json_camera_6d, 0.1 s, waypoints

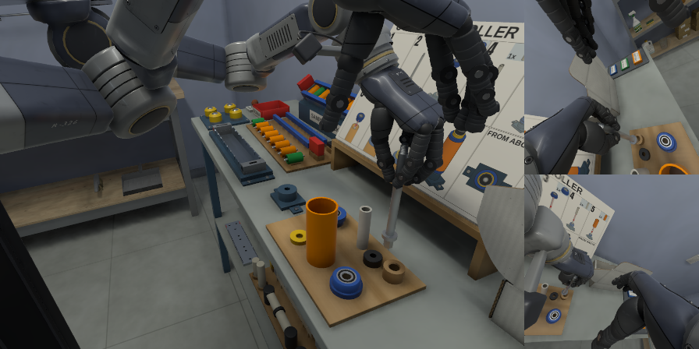R 122 -55 302, 7 88 48, 100 -5 -4, 96, tips 15 -12 123, 21 106 124, 4 106 125, -13 107 122, -28 104 102. L 183 1 437, 7 88 47, -65 -31 69, 3, tips 16 -38 124, 24 -53 125, 6 -58 125, -10 -41 57, -22 -41 52. Base. Camera 412, -7 -88 -48
{"right": {"position": [0.122, -0.055, 0.302], "rotation": [0.012, -0.477, 0.879, 0.998, -0.054, -0.043], "gripper": 0.096, "thumb": [0.015, -0.012, 0.123], "index": [0.021, 0.106, 0.124], "middle": [0.004, 0.106, 0.125], "ring": [-0.013, 0.107, 0.122], "little": [-0.028, 0.104, 0.102]}, "left": {"position": [0.183, 0.001, 0.437], "rotation": [-0.754, 0.356, -0.552, -0.653, -0.313, 0.690], "gripper": 0.003, "thumb": [0.016, -0.038, 0.124], "index": [0.024, -0.053, 0.125], "middle": [0.006, -0.058, 0.125], "ring": [-0.010, -0.041, 0.057], "little": [-0.022, -0.041, 0.052]}, "base": [0.000, 0.000, 0.000]}

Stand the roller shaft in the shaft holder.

{"right": {"position": [0.122, -0.055, 0.303], "rotation": [0.011, -0.478, 0.879, 0.998, -0.055, -0.043], "gripper": 0.096, "thumb": [0.015, -0.012, 0.123], "index": [0.021, 0.106, 0.124], "middle": [0.004, 0.106, 0.125], "ring": [-0.013, 0.107, 0.122], "little": [-0.028, 0.104, 0.102]}, "left": {"position": [0.156, -0.034, 0.453], "rotation": [-0.732, 0.365, -0.575, -0.677, -0.300, 0.672], "gripper": 0.000, "thumb": [0.016, -0.049, 0.120], "index": [0.023, -0.049, 0.124], "middle": [0.006, -0.050, 0.122], "ring": [-0.010, -0.041, 0.057], "little": [-0.022, -0.042, 0.051]}, "base": [0.000, 0.000, 0.000]}
